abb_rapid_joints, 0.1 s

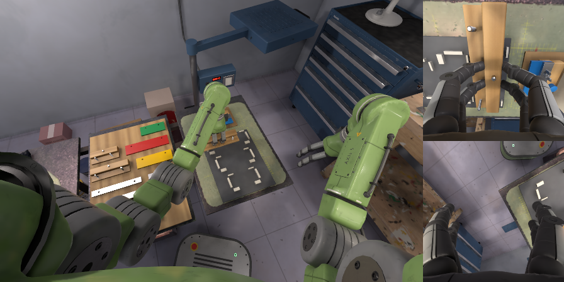R joints 18 -31 96 51 111 158 3, 434 -311 204, 0 0 -100, 0 100 0, 126, tips 18 -74 147, 18 74 147, -18 74 147, -18 -74 147. L joints -15 14 29 64 52 -138 -84, 552 71 84, 0 0 -100, 88 48 0, 23, tips 18 19 146, 18 -20 146, -18 -20 146, -18 19 146. Torso joints 749. Base. Camera 102 11 781, 52 9 -85, 17 -99 0
T_ROB_R: MoveAbsJ [17.8,-31.5,96.5,51.4,111.2,157.9,3.5], vmax, fine, tool0;
T_ROB_R: g_MoveTo 126.1;
T_ROB_R: Set_thumb [18.4,-73.8,146.7];
T_ROB_R: Set_index [18.4,73.7,146.7];
T_ROB_R: Set_middle [-18.4,73.7,146.7];
T_ROB_R: Set_ring [-18.4,-73.7,146.7];
T_ROB_L: MoveAbsJ [-15.1,14.3,29.5,64.4,52.4,-138.2,-83.7], vmax, fine, tool0;
T_ROB_L: g_MoveTo 23.2;
T_ROB_L: Set_thumb [18.5,18.8,146.3];
T_ROB_L: Set_index [18.4,-20.4,146.0];
T_ROB_L: Set_middle [-18.4,-20.1,146.2];
T_ROB_L: Set_ring [-18.4,19.2,145.9];
Set_torso [748.5];
Set_base [0.0,0.0,0.0];

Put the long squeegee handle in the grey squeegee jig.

T_ROB_R: MoveAbsJ [17.8,-31.6,96.5,51.5,111.3,157.9,3.5], vmax, fine, tool0;
T_ROB_L: MoveAbsJ [-18.2,16.9,27.9,62.1,50.6,-135.1,-82.8], vmax, fine, tool0;
T_ROB_L: g_MoveTo 8.2;
T_ROB_L: Set_thumb [18.4,-9.7,131.9];
T_ROB_L: Set_index [18.4,18.3,125.2];
T_ROB_L: Set_middle [-18.4,19.0,124.6];
T_ROB_L: Set_ring [-18.4,-17.5,125.6];
Set_base [-0.1,-0.1,0.0];
